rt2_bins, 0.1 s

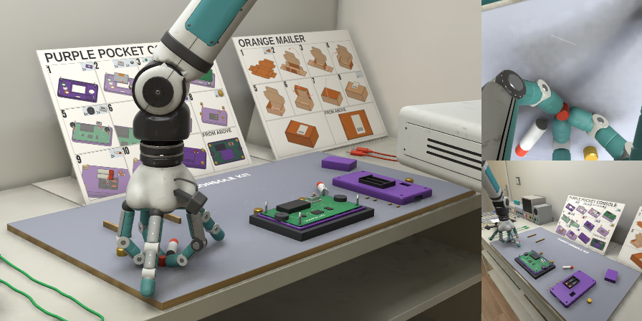R 321 485 13, 0 0 -100, 76 65 0, 9, tips 0 -12 133, 112 -36 130, 8 10 133, -7 9 133, -112 -36 130. Base. Camera -617 859 424, 86 -45 -25, -46 -89 2

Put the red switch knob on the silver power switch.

0 128 128 128 128 128 128 255 128 128 128 128 128 128 128 128 128 128 128 128 129 128 129 128 128 128
